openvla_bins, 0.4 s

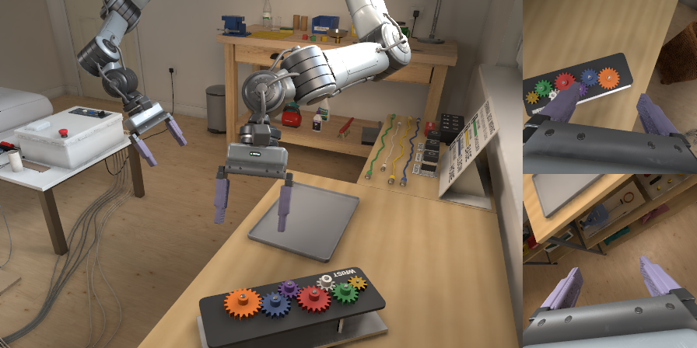R -251 -60 1048, 50 83 26, -62 55 -55, 94. L -18 76 650, -11 99 -3, -98 -10 16, 94. Base. Camera 573, 2 -88 -47

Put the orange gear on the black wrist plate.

done
